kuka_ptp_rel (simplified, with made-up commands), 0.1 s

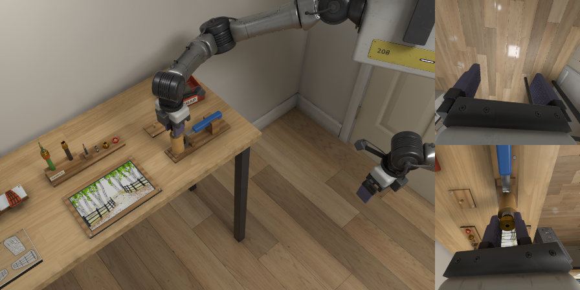R joints 25 66 -12 87 67 -102 24, 457 -591 125, 0 0 -100, 37 93 0, 26. L joints 66 24 -77 110 69 -90 137, 445 14 104, 3 -16 -99, -82 56 -11, 94. Torso joints 394. Base. Camera 1200 -133 1108, -58 -25 -78, -37 93 -2

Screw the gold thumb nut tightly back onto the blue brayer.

R: PTP_REL {A1 0.00, A2 -0.04, A3 -0.02, A4 0.05, A5 -0.19, A6 0.01, A7 12.12}
R: GRIP(0.0)
